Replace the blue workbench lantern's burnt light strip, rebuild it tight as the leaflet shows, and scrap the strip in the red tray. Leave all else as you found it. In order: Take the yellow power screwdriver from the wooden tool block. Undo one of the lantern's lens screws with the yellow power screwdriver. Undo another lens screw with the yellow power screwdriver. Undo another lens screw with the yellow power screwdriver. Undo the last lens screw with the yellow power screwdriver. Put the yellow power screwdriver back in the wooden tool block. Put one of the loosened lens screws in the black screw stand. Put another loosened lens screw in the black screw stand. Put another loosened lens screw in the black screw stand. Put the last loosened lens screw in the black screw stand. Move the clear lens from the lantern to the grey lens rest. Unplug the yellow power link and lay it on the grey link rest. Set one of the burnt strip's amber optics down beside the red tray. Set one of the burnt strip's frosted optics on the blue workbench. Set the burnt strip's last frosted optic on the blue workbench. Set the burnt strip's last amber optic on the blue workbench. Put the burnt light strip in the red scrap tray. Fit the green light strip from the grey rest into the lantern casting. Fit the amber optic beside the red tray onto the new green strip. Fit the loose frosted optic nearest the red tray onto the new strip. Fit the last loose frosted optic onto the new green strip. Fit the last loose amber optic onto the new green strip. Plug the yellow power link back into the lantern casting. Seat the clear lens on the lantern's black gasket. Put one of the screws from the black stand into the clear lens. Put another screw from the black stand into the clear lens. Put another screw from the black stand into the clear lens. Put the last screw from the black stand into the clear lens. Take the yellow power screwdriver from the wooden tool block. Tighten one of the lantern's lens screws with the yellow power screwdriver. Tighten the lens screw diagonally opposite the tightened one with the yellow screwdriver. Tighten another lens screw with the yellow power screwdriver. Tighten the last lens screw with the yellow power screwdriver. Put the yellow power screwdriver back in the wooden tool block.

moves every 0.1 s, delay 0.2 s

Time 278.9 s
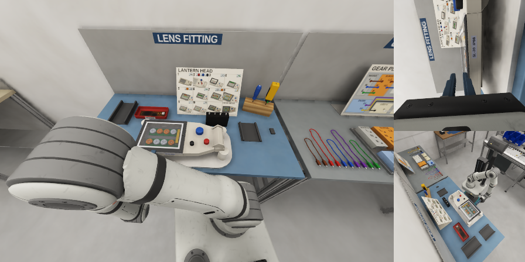C550 R450627328505512599500599488016e471530270 E492551

R529487532474507508500
R538491539478510509500
R542493543479511510500
R542494543480512510500
R543495543480512510500
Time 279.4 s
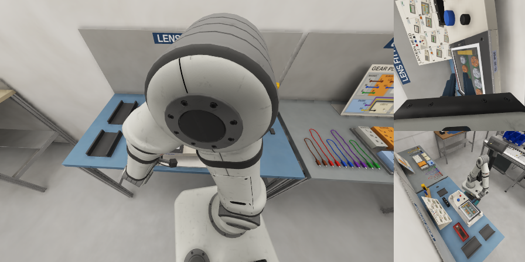C550 R466621345513555582482583447016e509512279 E492551

R542497543480512509500
R542500543480512509500
R541503543480512510500
R541506543480513510500
R541508543480513509500
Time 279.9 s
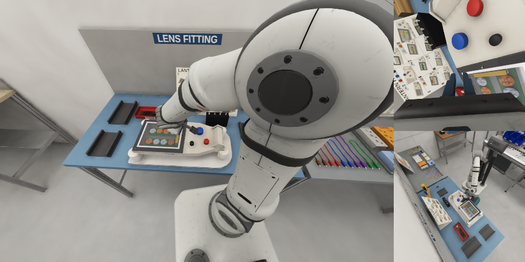C550 R488620368515584553456553428016e523510281 E492551

R540512542479512509500
R540514542479511509500
R539514541480511509500
R536513538482511509500
R528514529486509507500
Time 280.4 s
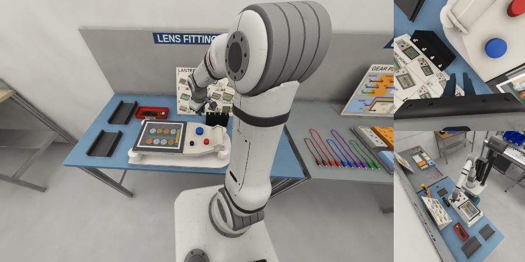C550 R509626390507599516433516428016e523516305 E492551

R518515519491505504500
R508510509496502501500
R503503503499501500500
hold
R500500499
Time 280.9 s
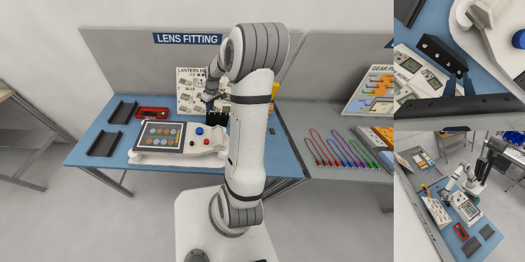C550 R518631399500600500426500433016e526523320 E492551

hold
hold
R500506500
R500513500
R500515500
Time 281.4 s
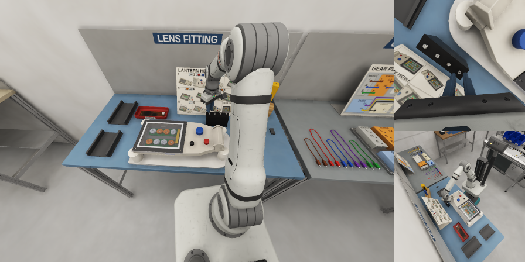C550 R518632399500600500426500433016e526523321 E492551

R500512500
R500507500
hold
hold
hold
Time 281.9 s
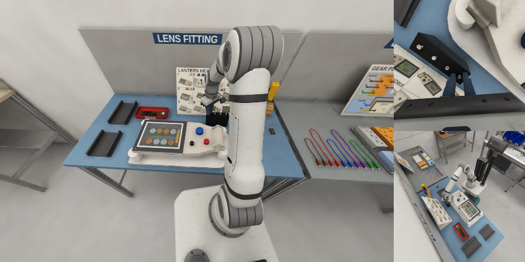C550 R518638399500600500426500433016e525524323 E492551

R500499499500500500484
hold
hold
hold
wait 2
R500497500
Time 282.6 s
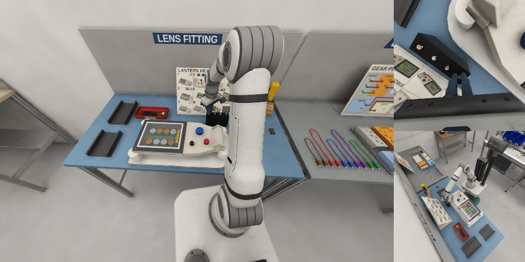C550 R518637399500600500426500433008e525524323 E492551

R500492500
R496485498
R490480494
R478481485
R463489475
R451496468
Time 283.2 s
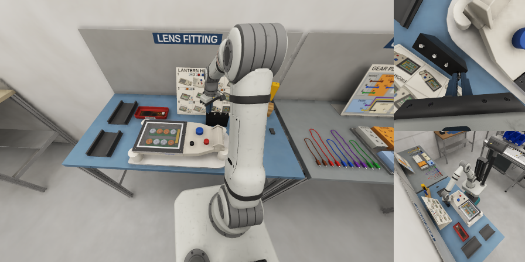C550 R515631397500600500426500433008e524521317 E492551

R447498466
R448498465
R448497465499500501500
R447497465
R447497465
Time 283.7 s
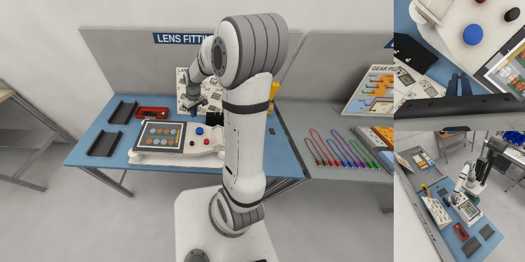C550 R489629380501600501426501433008e516517306 E492551

R448498466
R448497466
R447497465
R447497465
R447498466
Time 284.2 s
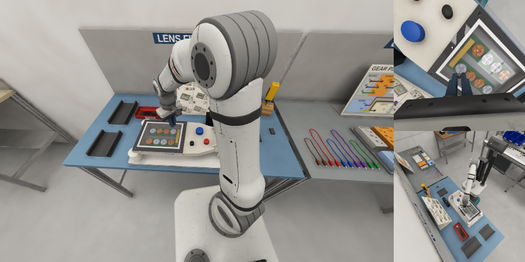C550 R462627362501600500426501433008e508517299 E492551

R447498466
R447498466
R448497466
R456500472
R469507480
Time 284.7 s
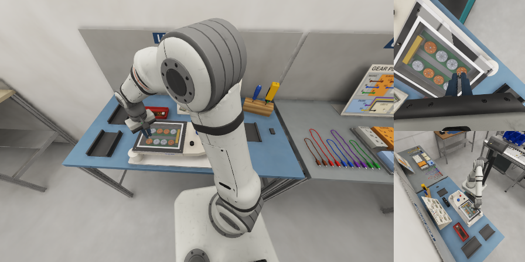C550 R434626344501600501426501433008e496519295 E492551

R482509489
R493506496
hold
hold
hold
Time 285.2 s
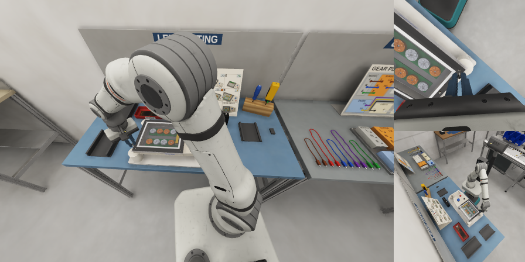C550 R422628336500600500426501433008e491521295 E492551

R500505499
R500511499
R500512499
R500508500
R500503500
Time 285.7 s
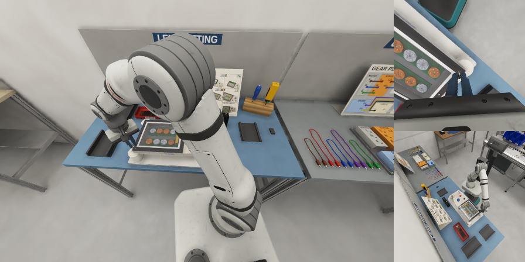C550 R423631336500600500426500433008e490522296 E492551

hold
hold
hold
R500504500
R500507500
R500506500
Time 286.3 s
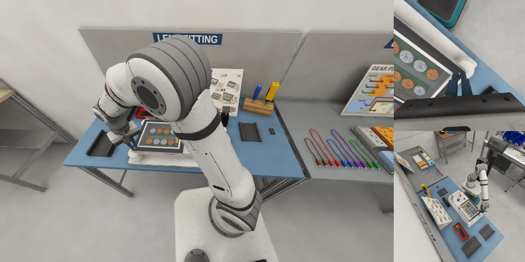C550 R422633336500600500426500433008e489522296 E492551

hold
hold
R500500500500500500515
R500500500500500500508
hold
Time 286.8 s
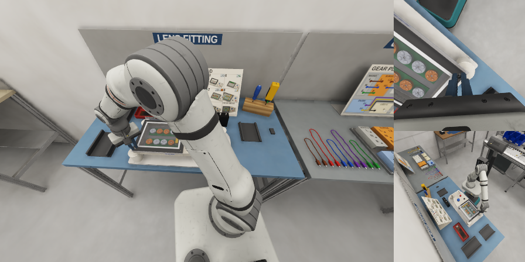C550 R423635336500600500426500433008e488523296 E492551

hold
hold
hold
R500498500
R501489500
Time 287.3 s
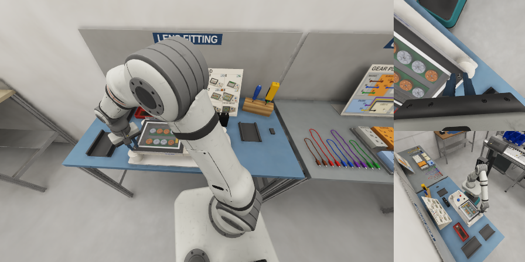C550 R423635336500600500426500433016e488523296 E492551

R505481503
R521483512
R538490523
R550495530
R553497532
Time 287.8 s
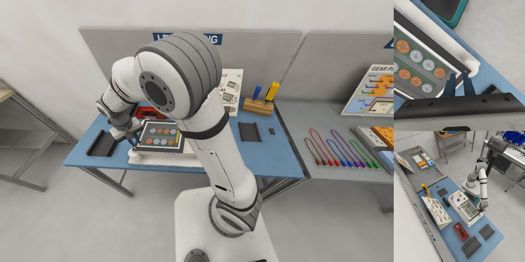C550 R431629341500600500426500433016e495519296 E492551

R553497532
R553497532
R553497532
R553497532
R554497532
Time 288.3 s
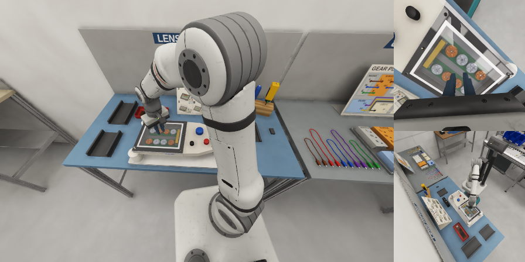C550 R459627358500600500426499433016e508516298 E492551

R554497532
R553496532
R553496533
R554497533
R554498532
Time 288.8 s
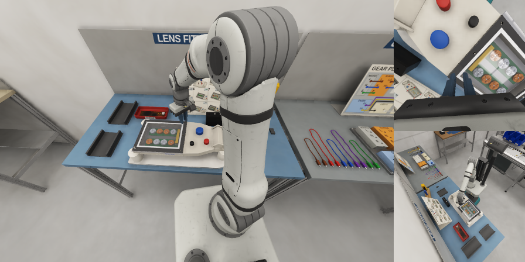C550 R487625375499600499426499433016e518516303 E492551

R553501532
R553504533
R552508533
R550511530
R538514523
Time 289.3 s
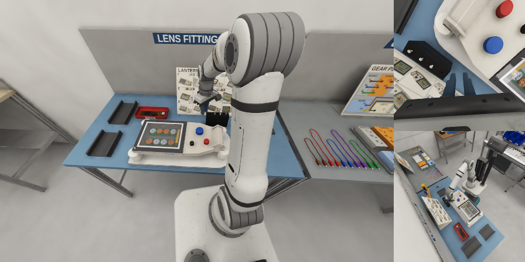C550 R515626391499600499426499433016e525519312 E492551

R525514515
R511509508
hold
R500500500
hold
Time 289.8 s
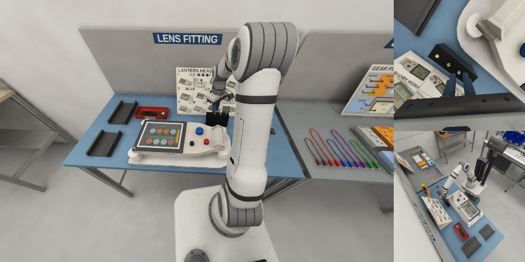C550 R526632398500600499426499433016e529522320 E492551

R500501500
R500507500
R500513500
R500514501
R500511500
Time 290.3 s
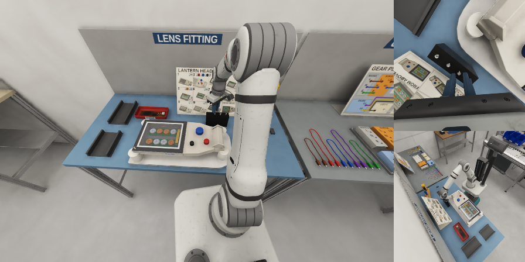C550 R526634399500600500426500433016e529523321 E492551

R500506500
hold
hold
hold
R500500499501500500484
hold
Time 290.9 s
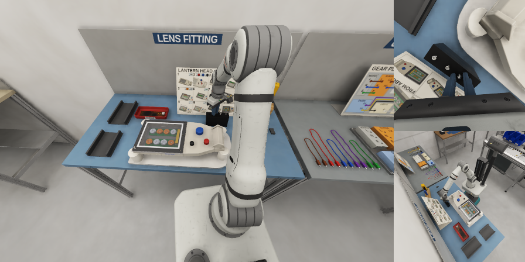C550 R526637399500600500426500433016e529524323 E492551

R500499500500500500500
hold
hold
hold
R500499500
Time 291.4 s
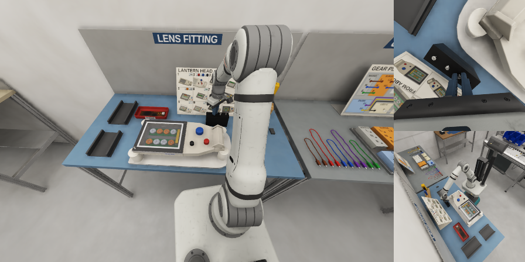C550 R526637399500600500426500433008e529524323 E492551

R500494500
R498488500
R492482499
R482480497
R463485493
R447493491
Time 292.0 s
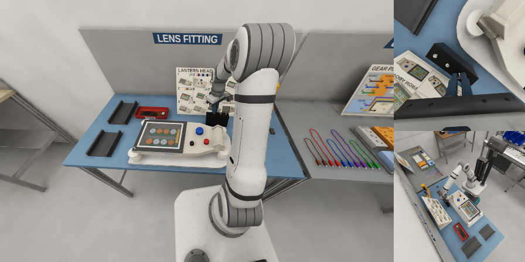C550 R524632398500600500426500433008e528522319 E492551

R438497490
R437498490
R437497490
R437497490
R437497490
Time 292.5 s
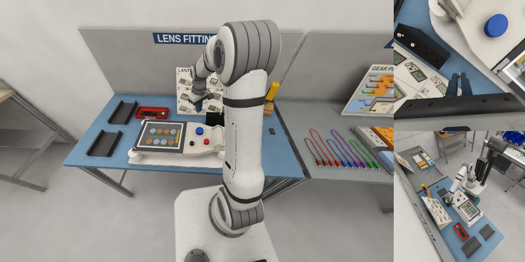C550 R495628394501600500426501433008e516522316 E492551

R438497490
R438498490
R438498490
R437497490
R437497490
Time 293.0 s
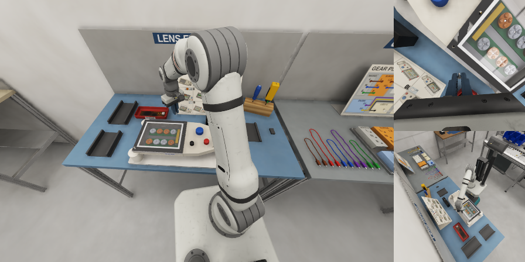C550 R462627388501600500426501433008e502525317 E492551

R438497490
R442499491
R456504493
R472509495
R487507498
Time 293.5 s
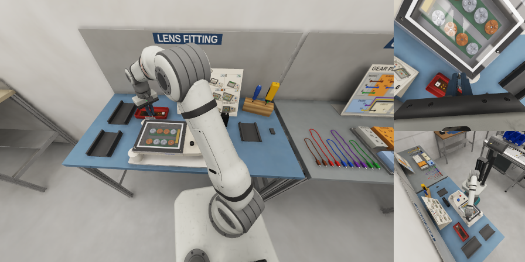C550 R430626383501600501426501433008e487533319 E492551

R496502500500500501500
hold
hold
R500506499
R500511498
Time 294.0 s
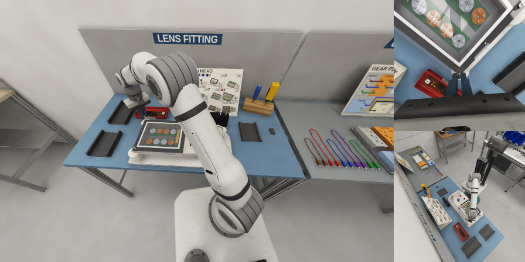C550 R425628383500600500426500433008e485535319 E492551

R500512499
R500508500
R500504500
hold
hold
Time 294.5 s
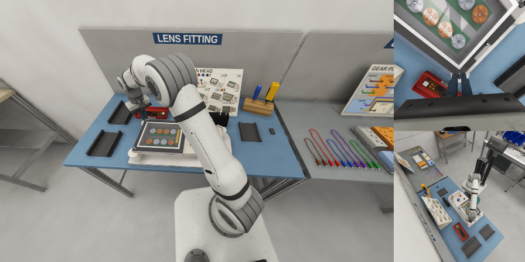C550 R425633382500600500426500433008e484536320 E492551

R500503500
R500507500
hold
hold
R500499500
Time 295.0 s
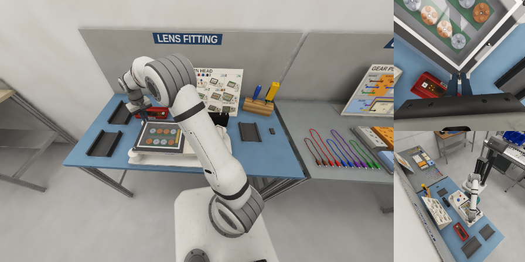C550 R425635382500600500426500433008e484537320 E492551

hold
R500500500500500500515
R500500500500500500508
hold
hold
R500498499
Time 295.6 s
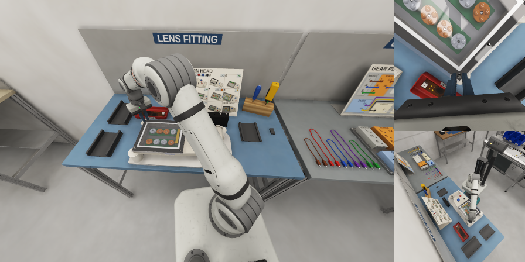C550 R425635382500600500426500433016e484537320 E492551

R501489499
R506481500
R526484504
R547493507
R559498509
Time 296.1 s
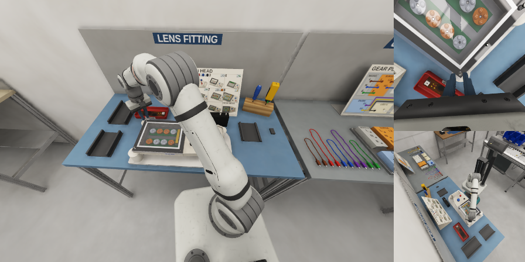C550 R429629383500600501426500433016e487533319 E492551

R561500509
R562500508
R563500508
R563500509
R562500509
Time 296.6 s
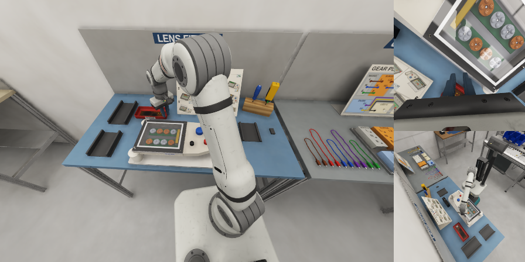C550 R461629387499600500426500433016e504525317 E492551

R562500509
R563499509
R563499509
R562500509
R562500509
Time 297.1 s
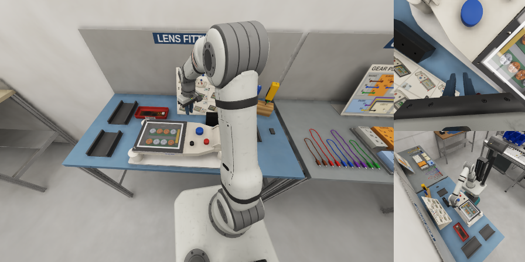C550 R494629392499600500426499433016e518521316 E492551

R562500509
R562499509
R559500508
R545504507
R529509504
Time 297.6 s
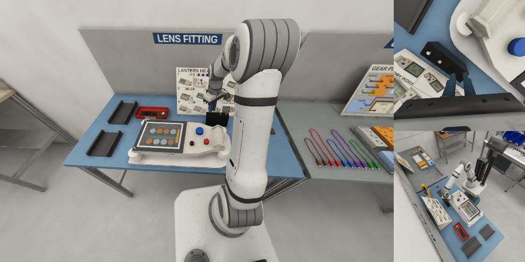C550 R527629397499600500426499433016e530521317 E492551

R514507502
hold
hold
hold
hold
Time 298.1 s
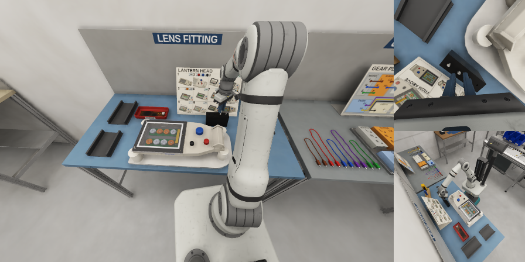C550 R535631398499600500426500433016e532522319 E492551

R500500500
R500504500
R500510501
R500514501
R500513501
R500509500
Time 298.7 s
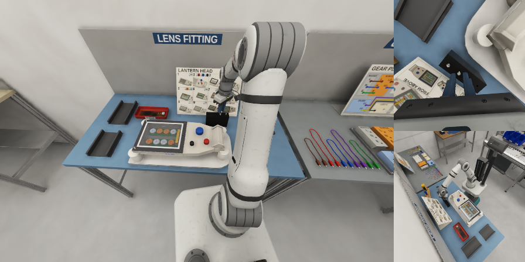C550 R535634398500600500426500433016e532523321 E492551

R500504500
hold
hold
R500499500500500500484
hold
hold
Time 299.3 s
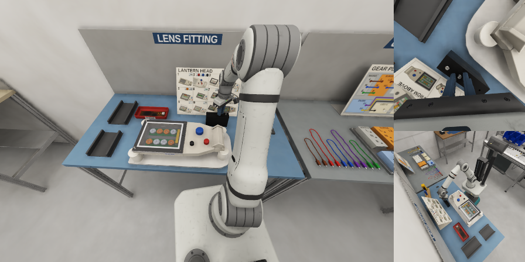C550 R535637398500600500426500433016e532524322 E492551

R500500500
R500499500
R500495500
R499489499
R495482498
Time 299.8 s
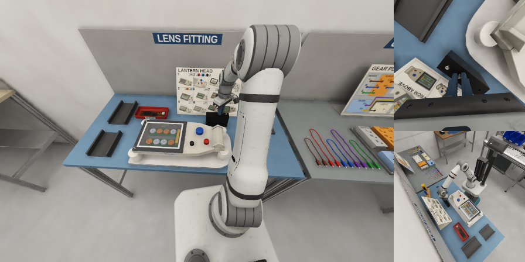C550 R535637398500600500426500433008e532523322 E492551

R487479495
R470484489
R454491484
R445495481
R443496480
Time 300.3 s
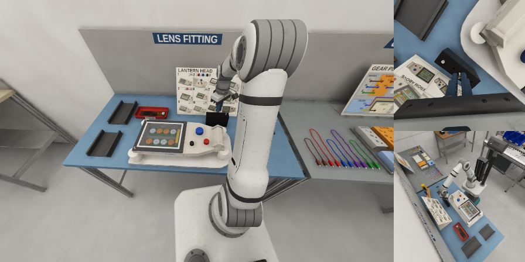C550 R526629395500600500426500433008e528520315 E492551

R443495479
R444495479
R445495480
R448497482
R460503486
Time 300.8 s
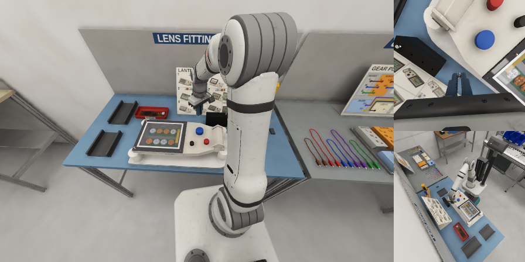C550 R496626385501600500426501433008e518518308 E492551

R475508491
R489507496
hold
hold
R500500500
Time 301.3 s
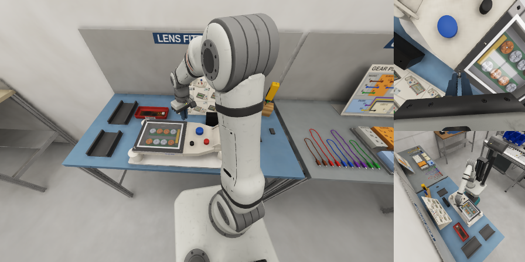C550 R481628379500600500426500433008e514518308 E492551

R500501500
R500506500
R501511499
R500511499
R500508500
hold
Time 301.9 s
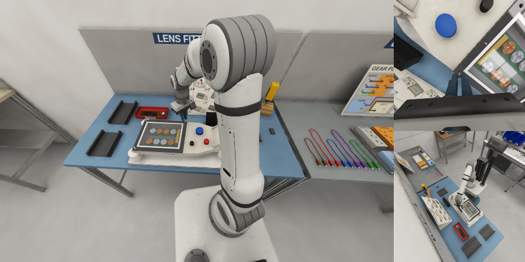C550 R481631379500600500426500433008e513519309 E492551

hold
hold
R500504500
R500507500
R500506500
